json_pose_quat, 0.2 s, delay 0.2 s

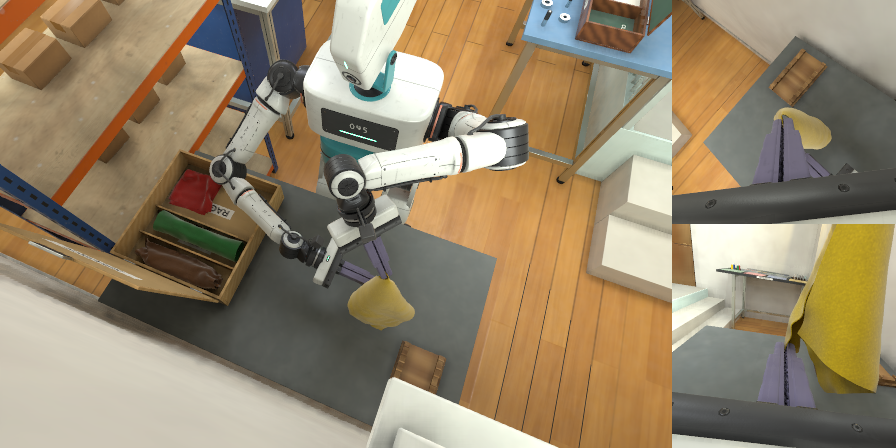R 448 168 927, 4 98 -17, 100 -4 1, 2. L 487 175 1175, 23 44 -87, 73 -67 -14, 2. Base. Camera 752 183 1983, -37 -16 -91, -35 94 -2
{"right": {"position": [0.448, 0.168, 0.927], "rotation": [0.445, -0.550, -0.532, -0.465], "gripper": 0.002}, "left": {"position": [0.487, 0.175, 1.175], "rotation": [0.161, -0.892, -0.374, -0.199], "gripper": 0.002}, "base": [0.000, 0.000, 0.000]}

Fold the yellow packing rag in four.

{"right": {"position": [0.449, 0.163, 0.929], "rotation": [0.438, -0.556, -0.536, -0.460], "gripper": 0.000}, "left": {"position": [0.488, 0.176, 1.175], "rotation": [0.152, -0.892, -0.378, -0.197], "gripper": 0.000}}
